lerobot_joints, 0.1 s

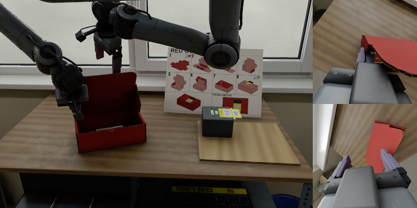R joints 18 18 -61 119 20 -100 107, 394 -15 288, 41 2 -91, -81 -45 -37, 94. L joints 69 21 -140 114 -9 -80 143, 350 111 152, 68 -1 -73, -2 -100 -1, 7. Torso joints 659. Base. Camera -593 51 561, 89 -21 -41, -24 -97 -1
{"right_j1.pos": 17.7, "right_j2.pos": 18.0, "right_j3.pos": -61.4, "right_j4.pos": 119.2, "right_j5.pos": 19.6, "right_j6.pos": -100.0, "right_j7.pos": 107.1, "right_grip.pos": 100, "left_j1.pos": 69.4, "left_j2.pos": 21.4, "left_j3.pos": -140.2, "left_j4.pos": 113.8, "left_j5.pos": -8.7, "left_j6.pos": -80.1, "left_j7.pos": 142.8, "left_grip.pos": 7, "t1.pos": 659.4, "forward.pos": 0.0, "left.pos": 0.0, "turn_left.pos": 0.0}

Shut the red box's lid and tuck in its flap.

{"right_j1.pos": 17.6, "right_j2.pos": 18.3, "right_j3.pos": -62.0, "right_j4.pos": 119.4, "right_j5.pos": 19.7, "right_j6.pos": -99.7, "right_j7.pos": 107.6, "right_grip.pos": 100, "left_j1.pos": 68.1, "left_j2.pos": 25.4, "left_j3.pos": -136.8, "left_j4.pos": 118.8, "left_j5.pos": -10.7, "left_j6.pos": -83.4, "left_j7.pos": 139.7, "left_grip.pos": 2, "t1.pos": 659.6, "forward.pos": 0.1, "left.pos": 0.1, "turn_left.pos": 0.0}
